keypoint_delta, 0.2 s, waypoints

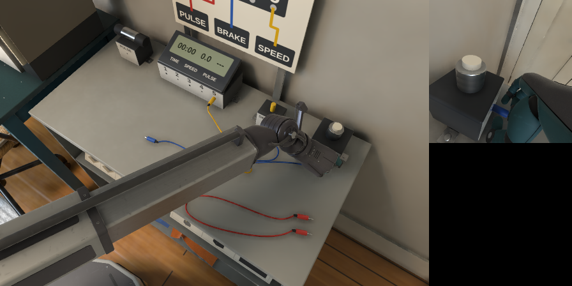R 271 796 411, 21 92 33, 84 1 -54, 10, tips 17 27 104, 17 69 106, 6 35 84, -8 31 75, -18 31 67. Base. Camera 827, -3 86 50, 100 3 0

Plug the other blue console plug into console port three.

R496494496504500498496500502t500500500i500499500m500501502r500500503l500501503 B500500500
